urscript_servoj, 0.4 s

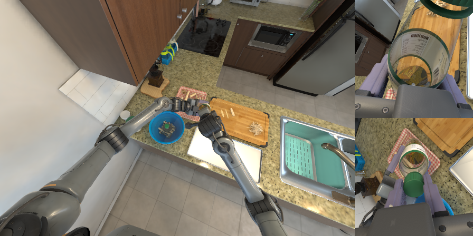R joints 27 15 -43 110 -5 -87 99, 567 -46 1248, 69 3 -72, -53 -66 -54, 31. L joints 46 15 -51 58 -38 5 -18, 661 -44 1150, 40 -82 -42, -73 0 -69, 70. Torso joints 781. Base. Head 15 63. Camera 221 16 1814, 44 12 -89, 26 -97 0
servoj([0.4737, 0.2570, -0.7480, 1.9203, -0.0827, -1.5119, 1.7205]) # right
rq_move(170) # right
servoj([0.8012, 0.2555, -0.8896, 1.0065, -0.6580, 0.0847, -0.3124]) # left
rq_move(64) # left
set_torso([0.781])
set_base([0.000, 0.000, 0.0000])
set_head([0.2607, 1.0985])

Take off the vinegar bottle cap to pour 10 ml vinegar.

servoj([0.4786, 0.2313, -0.6573, 1.9091, -0.4861, -1.5155, 1.1320]) # right
rq_move(255) # right
servoj([0.7984, 0.2575, -0.8905, 1.0121, -0.6494, 0.0852, -0.3211]) # left
rq_move(76) # left
